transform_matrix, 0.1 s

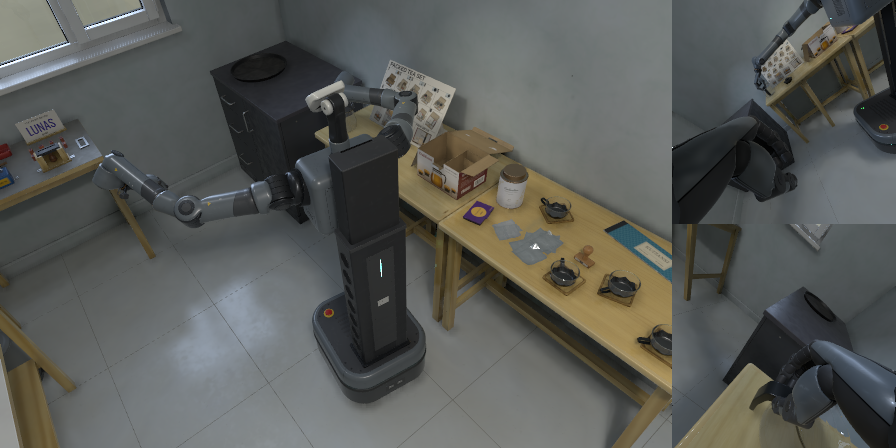R 742 -277 864, 0 0 -100, 98 20 0, 17, tips 17 32 122, 25 65 124, 6 65 123, -13 40 62. L 468 584 949, 6 -12 -99, -25 96 -13, 16, tips 17 -31 124, 25 -63 125, 6 -63 124, -13 -40 66. Base. Camera -1102 496 2055, 67 -26 -69, -45 -88 -11
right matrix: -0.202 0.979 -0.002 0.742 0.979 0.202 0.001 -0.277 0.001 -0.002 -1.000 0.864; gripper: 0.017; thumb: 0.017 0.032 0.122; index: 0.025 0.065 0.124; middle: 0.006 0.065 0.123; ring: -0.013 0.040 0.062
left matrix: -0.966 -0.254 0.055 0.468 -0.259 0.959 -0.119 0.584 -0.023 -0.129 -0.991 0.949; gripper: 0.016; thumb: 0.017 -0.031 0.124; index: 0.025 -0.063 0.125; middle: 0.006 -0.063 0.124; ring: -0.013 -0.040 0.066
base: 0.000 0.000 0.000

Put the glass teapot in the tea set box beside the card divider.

right matrix: -0.202 0.979 -0.003 0.742 0.979 0.202 0.000 -0.278 0.001 -0.003 -1.000 0.864; gripper: 0.002; thumb: 0.021 0.063 0.108; index: 0.023 0.046 0.117; middle: 0.006 0.052 0.117; ring: -0.013 0.040 0.060
left thumb: 0.017 -0.030 0.124; index: 0.025 -0.062 0.125; ring: -0.013 -0.041 0.066
